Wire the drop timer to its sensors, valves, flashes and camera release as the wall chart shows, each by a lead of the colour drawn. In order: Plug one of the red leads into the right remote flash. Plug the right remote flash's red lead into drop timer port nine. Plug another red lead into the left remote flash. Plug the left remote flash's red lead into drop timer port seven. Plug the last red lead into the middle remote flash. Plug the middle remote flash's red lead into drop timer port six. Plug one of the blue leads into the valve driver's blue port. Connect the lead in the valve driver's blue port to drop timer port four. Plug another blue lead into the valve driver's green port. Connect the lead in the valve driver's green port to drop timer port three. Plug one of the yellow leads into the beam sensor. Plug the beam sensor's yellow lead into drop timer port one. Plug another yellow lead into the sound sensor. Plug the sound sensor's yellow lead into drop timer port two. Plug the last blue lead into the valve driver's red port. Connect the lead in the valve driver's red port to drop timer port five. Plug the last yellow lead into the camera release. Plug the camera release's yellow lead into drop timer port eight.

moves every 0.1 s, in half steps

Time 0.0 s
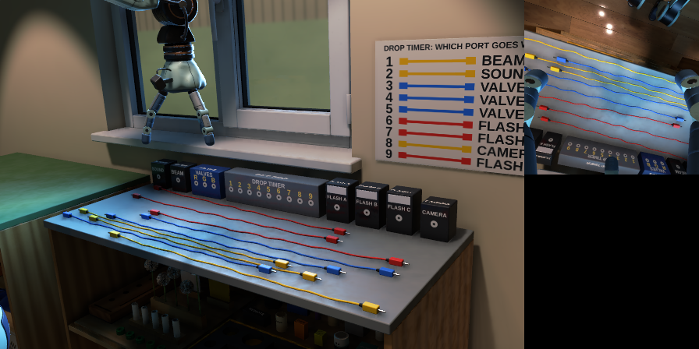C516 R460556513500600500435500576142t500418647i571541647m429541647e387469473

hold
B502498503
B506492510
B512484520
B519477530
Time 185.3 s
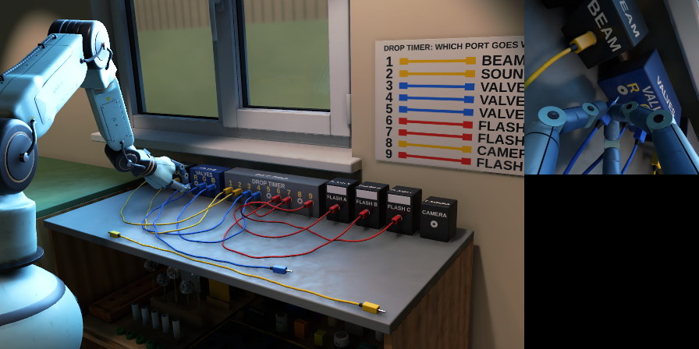C516 R437614626550555567586459470006t500486645i505503644m489506646e405509533

hold
R501500502498502501500
R504500507493506504500t499513493i499500500m513484489
R506500510492506505500
R506500510493504504500
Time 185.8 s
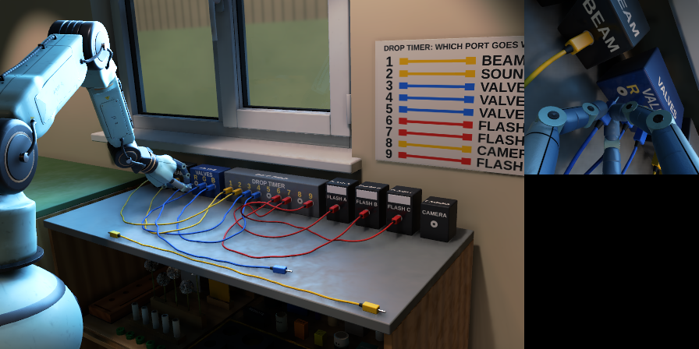C516 R438614627550559563586460469006t500486645i505503644m489506646e405509534

R504500507495502503500
hold
hold
hold
R504500502502500499500
R505498504
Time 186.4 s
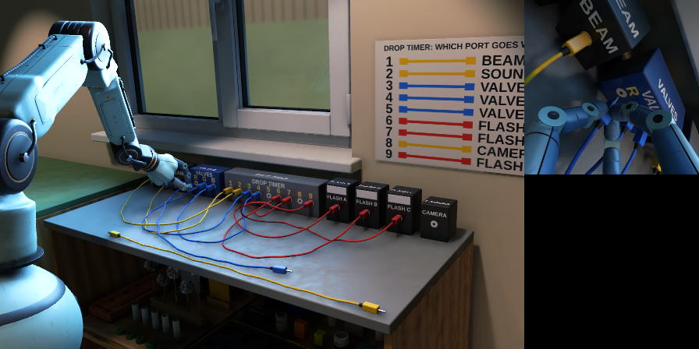C516 R439614628550560562586460469006t500486645i505503644m489506646e405510534

R506500506
R505500508t500510496i490495493m515491491
R506500510
R509500511
R511500514t500511495i491495494m516489490
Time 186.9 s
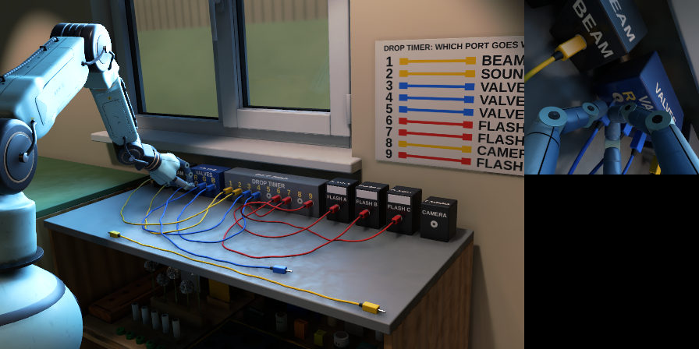C516 R440614629550560562586460469004t500486645i503502642m490507646e405511534

R515502516t500513493i490494492m518488488
R512504516t500515492i490494493m519486487
R510502512t500508496i496499498m510491493
R509498511t500510496i494498497m512490492
R510500508t500512494i492497495m514489490
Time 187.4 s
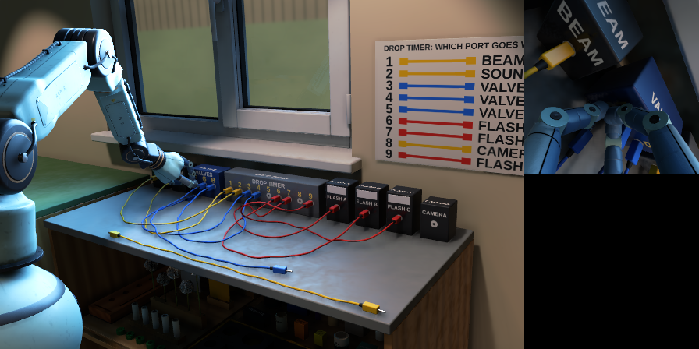C516 R442614633550560562586460469000t500488645i501498640m494506645e406513535

R508500505t500514492i490496493m516488487
Rt500515492i489496493
Rt500514493i490497494m515489489
Rt500511495i493498497m512491492
Rt500507497i498500499m507493495
Rt500503498i503503501m502496497
Rt500496500i512508504m492501500
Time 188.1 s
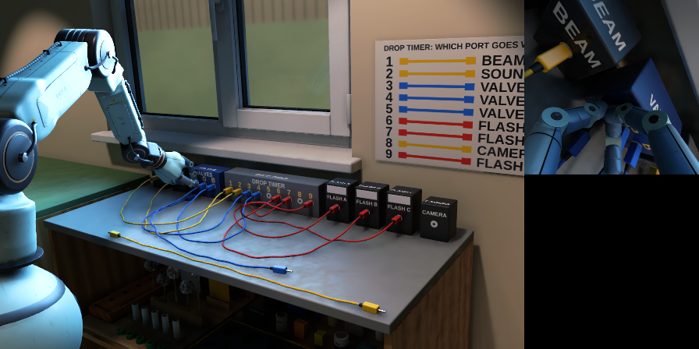C516 R443614633550560562586460469000t500487646i502498641m495505645e407514535

Rt500492501i518511505m486505502
Rt500492501i520512506m485506502
Rt500495501i520514507m487508503
R508498505i520514507m490509503
Ri521515508m492508503
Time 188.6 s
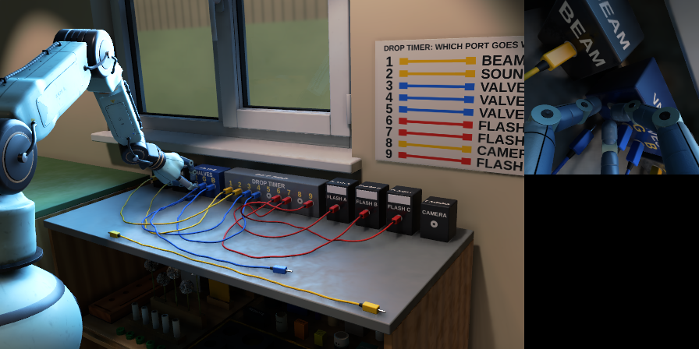C516 R442615633550560562586460469016t500479647i508503641m484507645e406514535

R510496505i523516508m492508503
R508486502t500501500i524516509m493508503
R507474496i526517509
R499462484498494501500i526516507m495508502
R493460474497486502500i524515506m498506501
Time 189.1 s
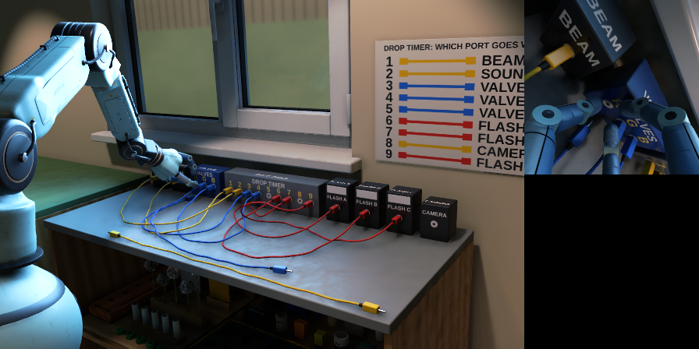C516 R441610631549560563587460470029t500479647i517512646m478513648e406509533

R486474459495478503500i520512504m501501500
R478494447493474504500i505502501m504496499
R479514452495476503500i488491498m504495499
R485530465495480503500i484489497
R492532484497488502500i487491497
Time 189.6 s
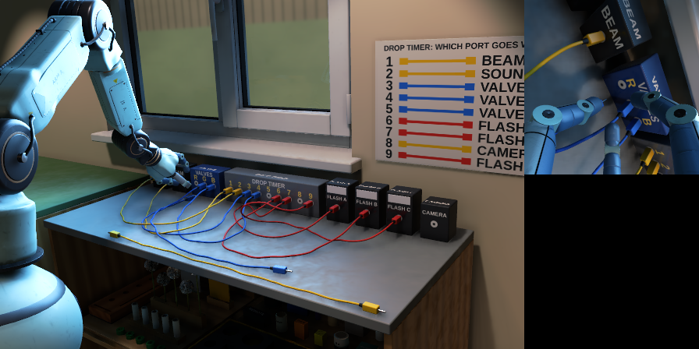C516 R436610620534563569592461490032t500479647i525515649m481512647e409499527

R498526497
R501514502
hold
hold
hold
R500500507500504500500
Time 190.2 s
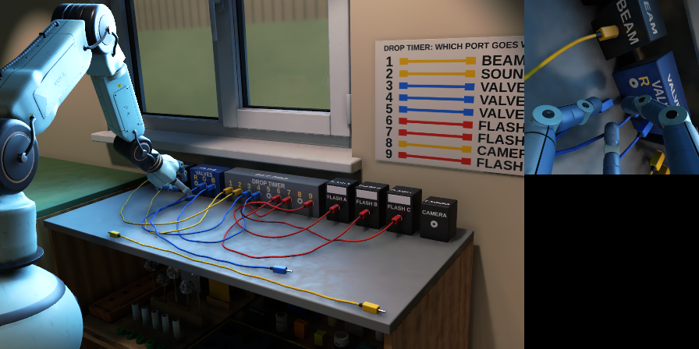C516 R436614620533564570592462492026t500479647i518510647m481511647e410501528

R500502512500510500500
R501506513500518500500
R501506513500526500500
R502508511500532500500
R503512508500534500500
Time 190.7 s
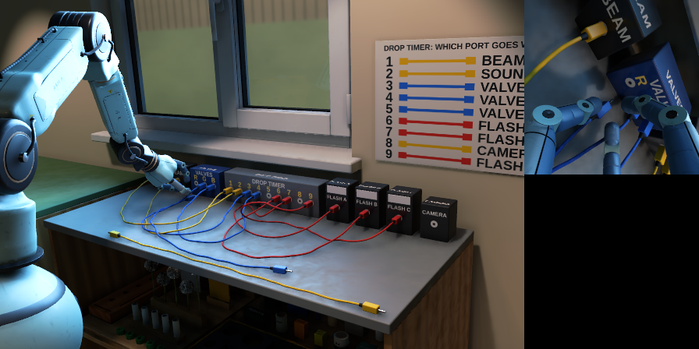C516 R437615623545564562589462475026t500479647i518510647m482511647e406506532

R503512505498534501500m501499500
R505512504498532501500
R505512504500528500500
R505514504500524500500m499499500
R505518504500516500500
